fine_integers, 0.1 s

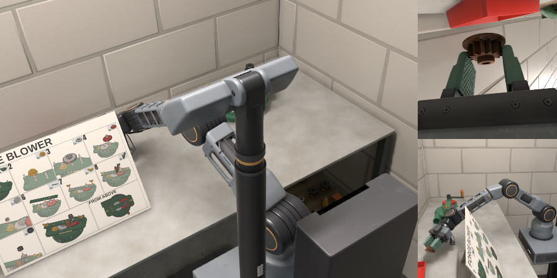R 726 246 91, 55 72 -42, -79 61 0, 38. Base. Camera -547 501 1015, 69 -37 -62, -52 -85 -7
72587,24565,9095,-9036,18419,5816,3787,0,0,0

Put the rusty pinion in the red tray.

75316,28335,9404,-8730,17473,6246,2793,-2,0,1
